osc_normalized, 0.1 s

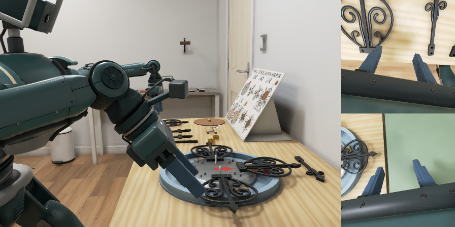R 472 -335 945, 64 6 -77, 8 -100 0, 59. L 372 560 886, 8 -2 -100, -16 -99 1, 64. Base. Camera 443 -776 1148, -1 98 -20, 100 1 -3

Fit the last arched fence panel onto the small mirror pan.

[0.000, 0.000, 0.000, 0.000, 0.000, 0.000, -0.07, -0.043, 0.135, -0.020, 0.005, 0.035, 0.079, -0.16, 0.000, 0.000, 0.000]
